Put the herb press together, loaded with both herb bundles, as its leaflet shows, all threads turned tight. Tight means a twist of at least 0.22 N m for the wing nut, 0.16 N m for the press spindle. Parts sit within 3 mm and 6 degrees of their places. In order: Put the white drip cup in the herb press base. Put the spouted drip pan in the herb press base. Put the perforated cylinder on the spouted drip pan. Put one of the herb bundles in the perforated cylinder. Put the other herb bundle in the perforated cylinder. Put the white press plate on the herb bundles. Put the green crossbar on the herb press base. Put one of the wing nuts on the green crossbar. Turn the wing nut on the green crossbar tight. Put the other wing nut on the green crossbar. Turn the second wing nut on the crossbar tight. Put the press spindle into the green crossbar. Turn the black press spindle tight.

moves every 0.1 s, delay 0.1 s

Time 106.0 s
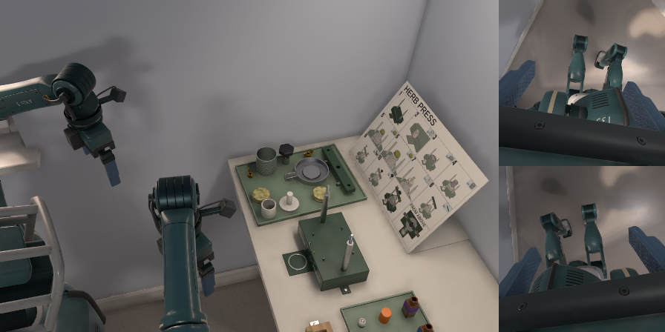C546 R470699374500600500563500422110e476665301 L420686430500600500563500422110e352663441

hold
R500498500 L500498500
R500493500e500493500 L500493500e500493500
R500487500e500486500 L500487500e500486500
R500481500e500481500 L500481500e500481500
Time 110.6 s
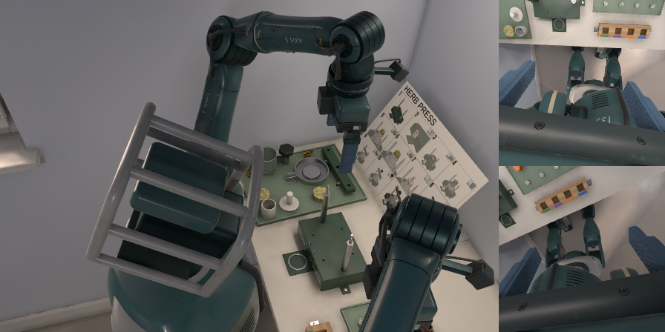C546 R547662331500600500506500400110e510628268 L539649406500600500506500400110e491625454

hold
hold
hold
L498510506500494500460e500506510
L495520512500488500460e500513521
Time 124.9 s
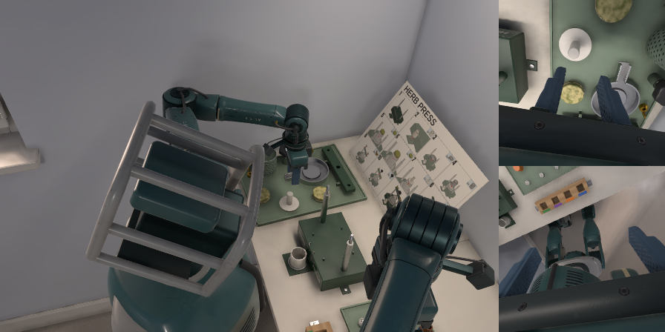C546 R547662330500600500506500400110e510627268 L528759489500600499481501598040e454696491

L501505541501494500500
L501504530501496500500
L500503518501498500500
L500501508
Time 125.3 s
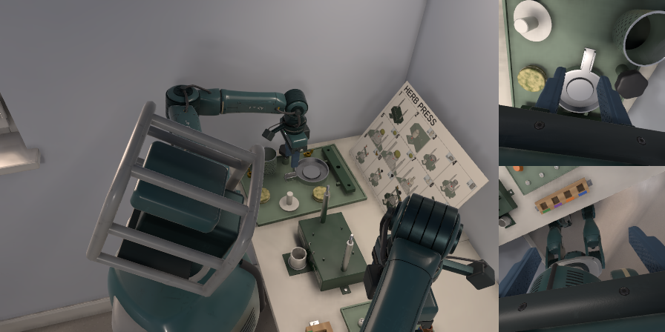C546 R547662330500600500506500400110e510627268 L528761506500600500472500596040e456695492

hold
hold
hold
L499509500e500503500
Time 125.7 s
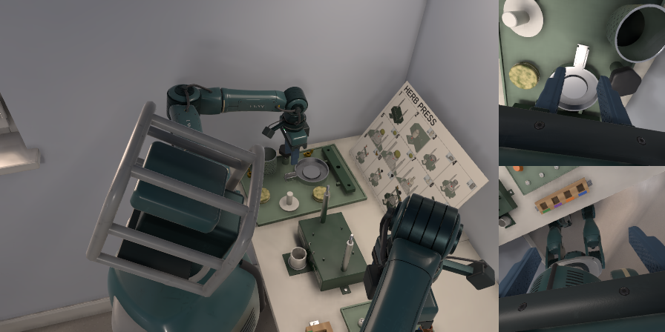C546 R547662330500600500506500400110e510627268 L528762508500600500472500596040e457694492

L498520500e501503500
L498529500e504500501
L498533500500501499500e506499501
L498532500e509499502
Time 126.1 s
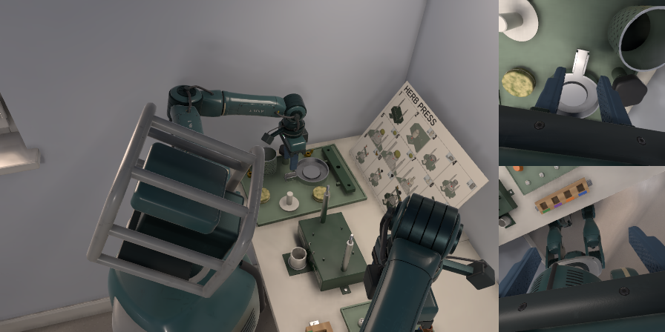C546 R547662330500600500506500400110e510628268 L528769509500600500472500596040e458695492

L500528500e511498502
L500522500e510499502
L500516500
L500509499
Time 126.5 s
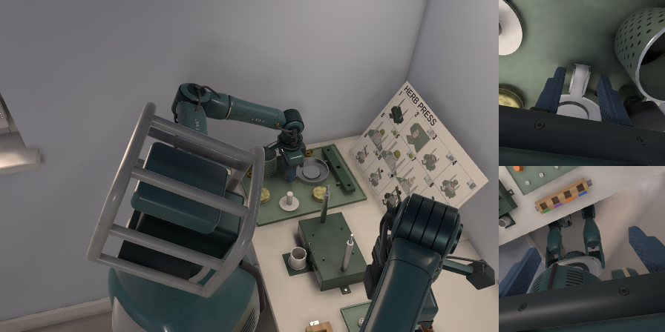C546 R547662330500600500506500400110e510628268 L527783509500600500473500596040e462694493

hold
hold
L500499500500500500469
hold
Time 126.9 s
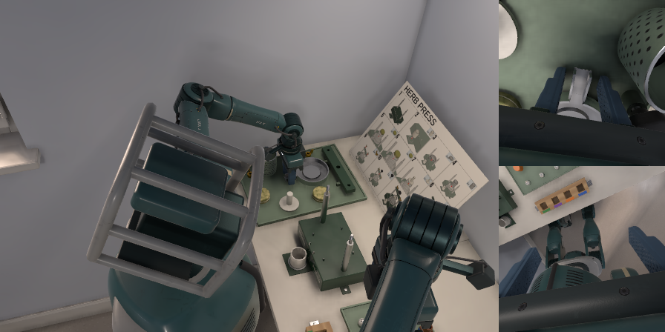C546 R547662330500600500506500400110e510628268 L527784508500600500473500596040e463694493

hold
hold
hold
hold
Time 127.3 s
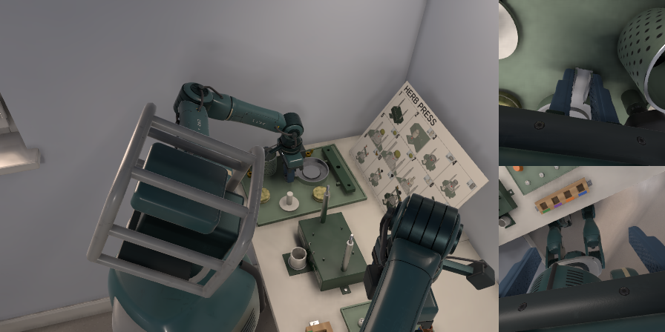C546 R547662330500600500506500400110e510628268 L527784508500600500473500596021e463694493

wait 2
L500488500
L500475500
L500466500
L500463500
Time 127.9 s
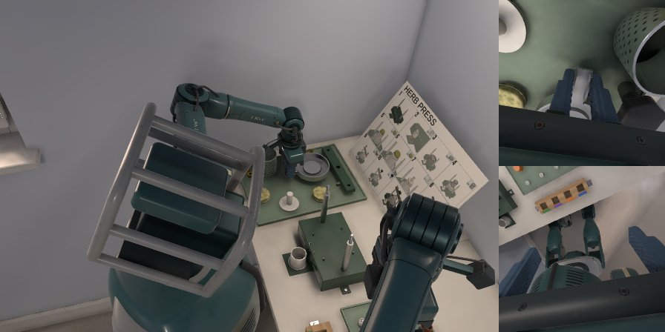C546 R547662330500600499506499400110e510628268 L527777508500600500473500596021e460694492

L500462496
L500463490
L502463479
L503462469e494504498
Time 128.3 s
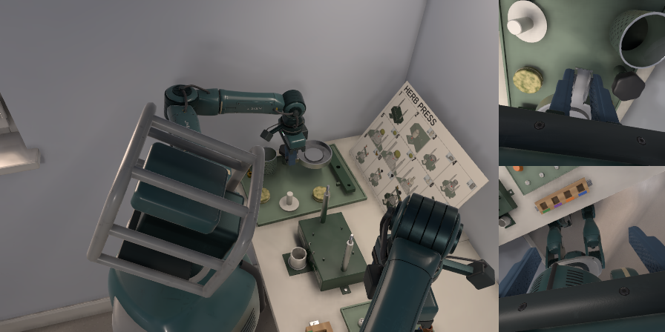C546 R547662330500600499506499400110e510628268 L527760505500600500473500596021e455694491

L504463463500501500500e498505499
L504464461
L503465460
L504465459499501501500
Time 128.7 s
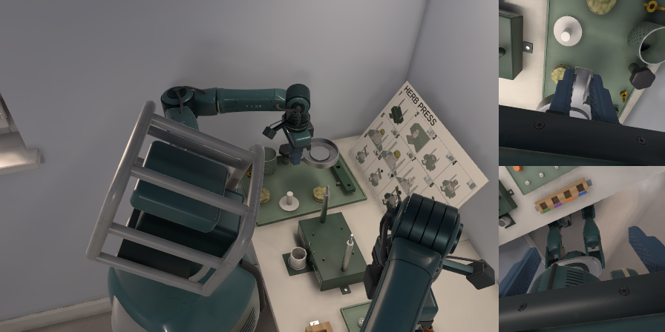C546 R547662330500600499506499400110e510627268 L529742487501600501473499596021e455695491

L505468457
L505472454
L505479451
L505486448499501500500
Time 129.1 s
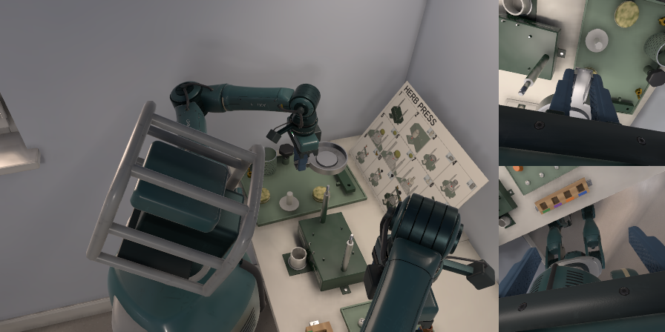C546 R547662330500600499506499400110e510627268 L531731470500600501474499597021e461693492

L505493447
L506498447
L506502448499501500500
L505506452
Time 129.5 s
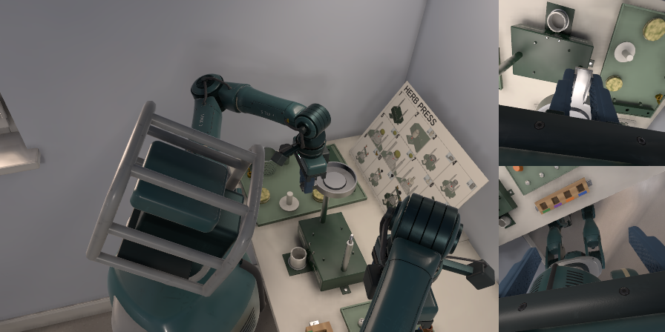C546 R547662330500600499506499400110e510627268 L533728447500600501475499597021e474688493

L503518464
L503531478
L502543490
L501550497
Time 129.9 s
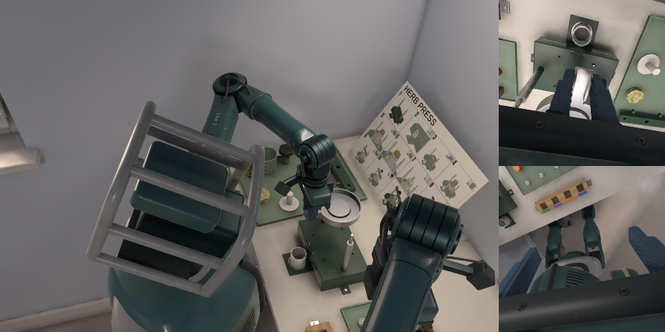C546 R547662330500600499506499400110e510627268 L535741434499600500476500597021e488687492

L501552499
Re500501500 L501549500e505507499
L500539500
L501527500
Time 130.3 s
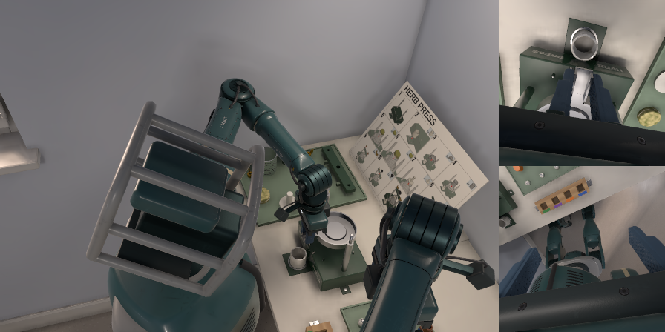C546 R547662330500600500506500400110e510628268 L535762433500600500476500597021e490691491

L500514500
hold
hold
hold
hold
